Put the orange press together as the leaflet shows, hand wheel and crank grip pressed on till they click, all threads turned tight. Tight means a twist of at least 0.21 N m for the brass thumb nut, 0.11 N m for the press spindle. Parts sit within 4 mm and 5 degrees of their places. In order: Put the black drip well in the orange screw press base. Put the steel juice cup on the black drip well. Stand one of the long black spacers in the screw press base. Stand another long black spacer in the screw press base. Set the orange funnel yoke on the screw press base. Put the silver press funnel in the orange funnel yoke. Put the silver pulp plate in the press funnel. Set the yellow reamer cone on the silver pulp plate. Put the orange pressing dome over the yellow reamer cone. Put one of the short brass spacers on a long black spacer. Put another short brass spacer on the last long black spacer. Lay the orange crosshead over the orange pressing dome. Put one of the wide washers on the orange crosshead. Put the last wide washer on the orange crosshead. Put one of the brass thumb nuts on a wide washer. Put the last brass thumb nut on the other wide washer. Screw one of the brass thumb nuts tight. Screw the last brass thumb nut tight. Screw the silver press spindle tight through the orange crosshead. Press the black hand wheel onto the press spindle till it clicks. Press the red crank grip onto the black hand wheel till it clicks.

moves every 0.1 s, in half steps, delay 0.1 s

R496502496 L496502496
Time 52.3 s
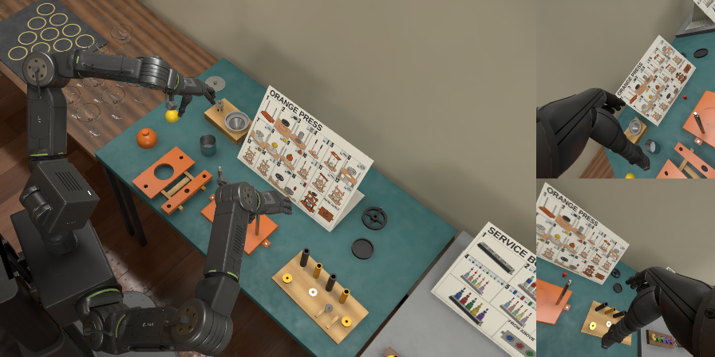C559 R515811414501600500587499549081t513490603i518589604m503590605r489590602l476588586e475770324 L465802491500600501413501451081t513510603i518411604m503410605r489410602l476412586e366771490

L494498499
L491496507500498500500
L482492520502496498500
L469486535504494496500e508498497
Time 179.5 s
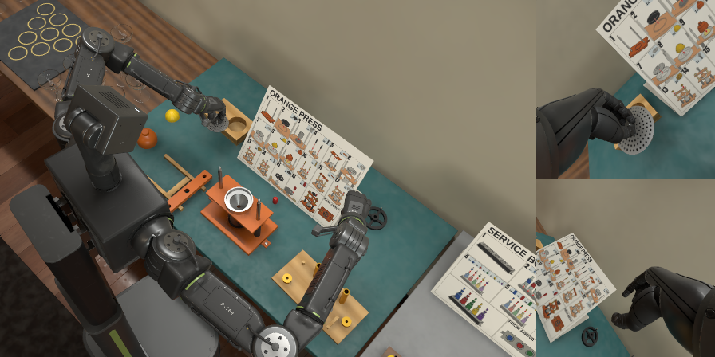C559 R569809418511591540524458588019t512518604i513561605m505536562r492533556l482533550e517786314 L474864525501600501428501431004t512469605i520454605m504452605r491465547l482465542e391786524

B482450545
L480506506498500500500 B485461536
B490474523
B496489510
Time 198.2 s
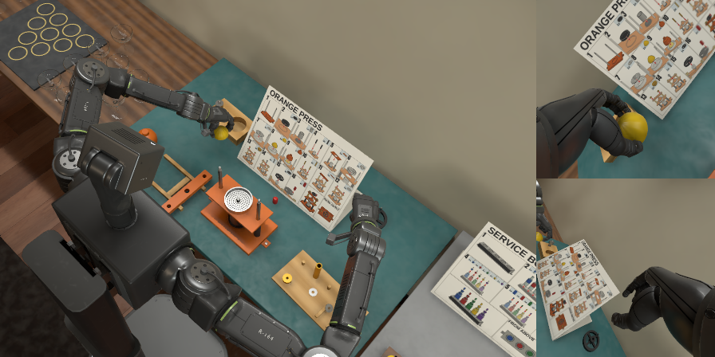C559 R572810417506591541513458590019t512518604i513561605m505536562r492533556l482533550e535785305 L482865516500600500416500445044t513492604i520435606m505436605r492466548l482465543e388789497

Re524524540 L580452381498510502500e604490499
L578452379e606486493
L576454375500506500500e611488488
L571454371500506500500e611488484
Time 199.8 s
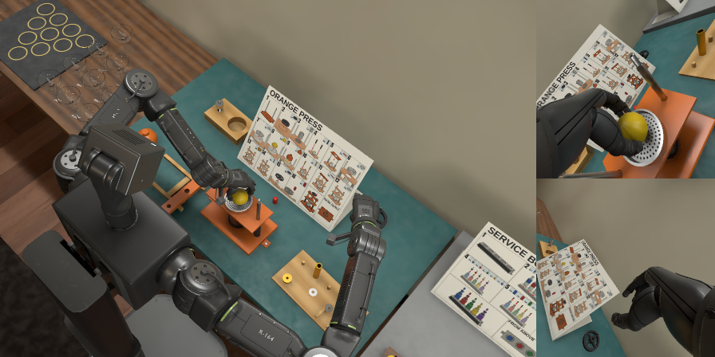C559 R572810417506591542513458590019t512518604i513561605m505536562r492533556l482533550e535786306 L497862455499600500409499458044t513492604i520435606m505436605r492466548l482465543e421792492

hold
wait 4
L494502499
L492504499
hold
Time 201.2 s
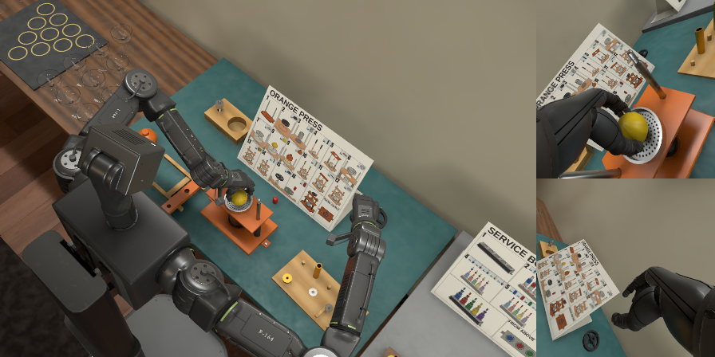C559 R572810417506591542513458590019t512518604i513561605m505536562r492533556l482533550e535786305 L497862455499600500409499458044t513492605i520435606m505436605r492465547l482464543e421792492

L490516499
L492516499
L494518497
L496516496
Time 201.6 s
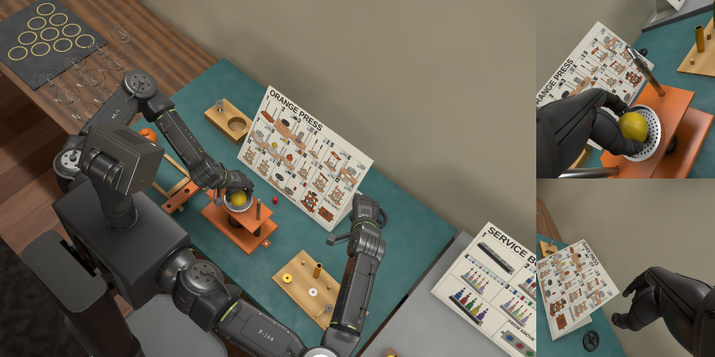C559 R572810417506591542513458590019t512518604i513561605m505536562r492533556l482533550e535786305 L496864455499600499409499458044t513492605i520435606m505436605r492465547l482464543e420793492

L496516496
L496516498
L496516498
L494516499
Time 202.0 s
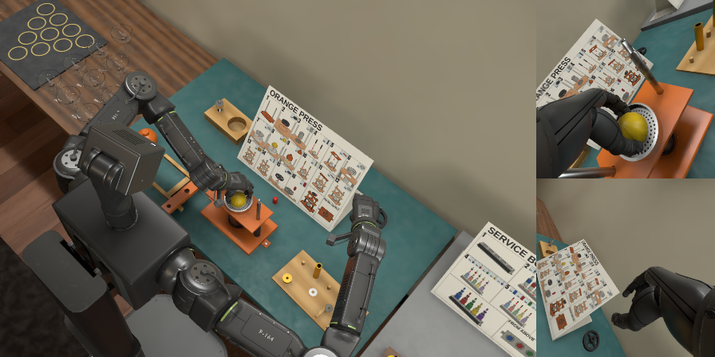C559 R572810417506591542513458590019t512518604i513561605m505536562r492533556l482533550e535786305 L496866455499600499409498458044t513492605i520435606m505436605r492465547l482464543e420795492

L494516497
hold
hold
R494502499 L496500498500500500500
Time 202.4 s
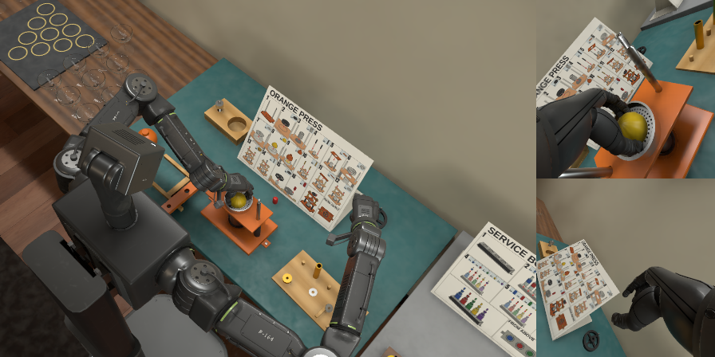C559 R572810417506591542513458590019t512518604i513561605m505536562r492533556l482533550e535786305 L496868455499600499409499458044t513492605i520435606m505436605r492465547l482464543e420796492

hold
hold
hold
hold
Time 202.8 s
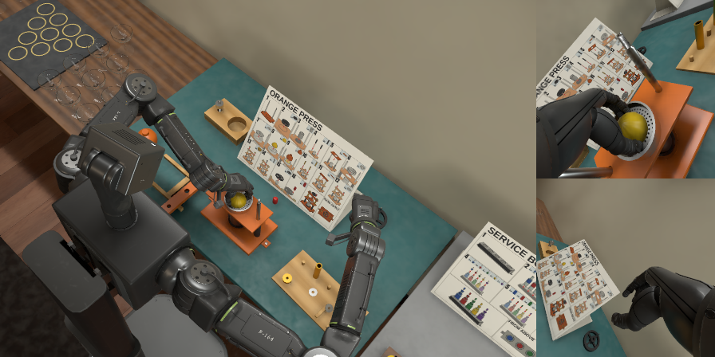C559 R572810417506591542513458590019t512518604i513561605m505536562r492533556l482533550e535786305 L496867455499600499409499458044t513492605i520435606m505436605r492465547l482464543e420796492

hold
L496500496t500491499r499499500
Lt500496500i500502500m500502500r500499500
Lt500501500i500499500m500499500r500501500
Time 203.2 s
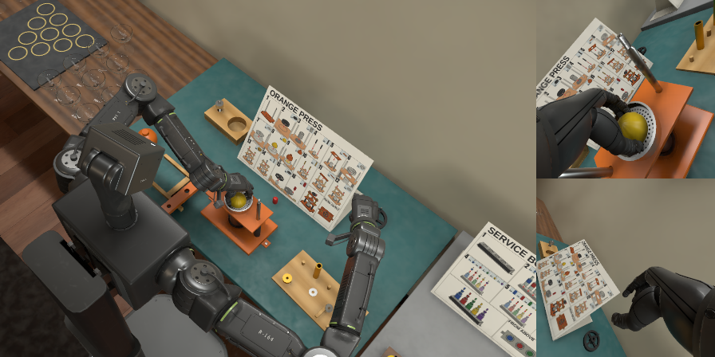C559 R572810417506591542513458590019t512518604i513561605m505536562r492533556l482533550e535786305 L496867455499600499409499458044t513492605i520435606m505436605r492465547l482464543e420796492

Lr500501500
Lt500501500i500498500m500498500
Lt500501500
L494502499
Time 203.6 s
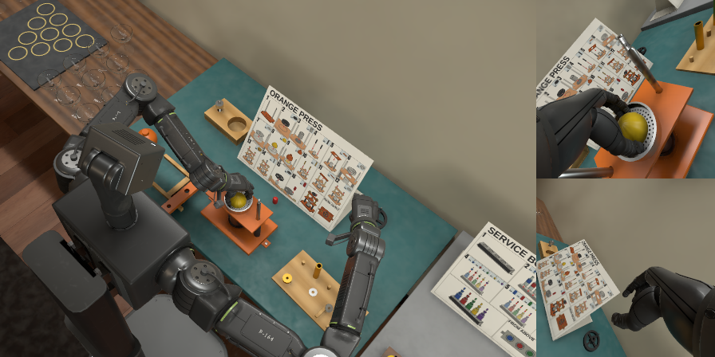C559 R572810417506591542513458590019t512518604i513561605m505536562r492533556l482533550e535786305 L496867455499600499409499458048t513494605i520433606m506434605r492465547l482464543e420796492

Lt500499500
Lt500498500
hold
L496500496t500498500
L496486496
L496470496
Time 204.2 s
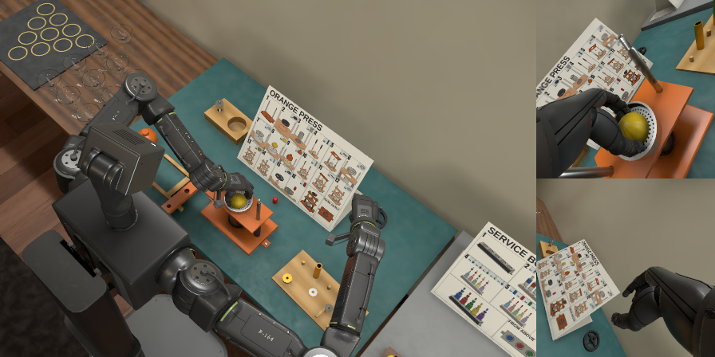C559 R572810417506591542513458590019t512518604i513561605m505536562r492533556l482533550e535786305 L496867455499600499409499458047t513493605i520433606m506434606r492465547l482464543e419796492

L496452498i500497500m500497500r500500501l500501501
L500438504r500502502l500501503
L512424525m500497500r500501505l501503504e500442504
L524416548l500502504e493438507
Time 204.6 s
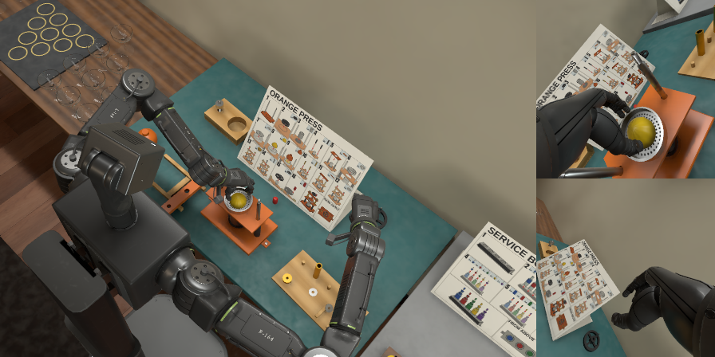C559 R572810417506591542513458590019t512518604i513561605m505536562r492533556l482533550e535786305 L496860456499600499409499458049t513492605i520430606m506431605r492467549l482466544e419792493

L533412577r500500503l500500503e486434505
L530418596r500500502l500500503
L506440614r500500502l500500501
L474468623l500500501
